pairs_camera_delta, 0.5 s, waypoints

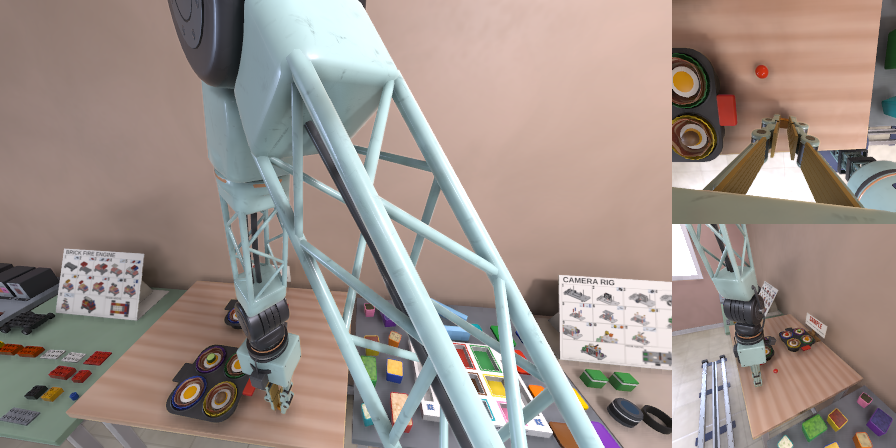R -153 486 619, 0 90 44, 96 13 -26, 16. Base. Camera 1597, 0 -90 -44

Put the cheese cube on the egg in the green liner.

position x=-114 y=-89 z=+43 rotation rx=-0.2 ry=-5.3 rz=-2.8 grip=-4 | base forward=+0 left=+0 turn_left=+0.0
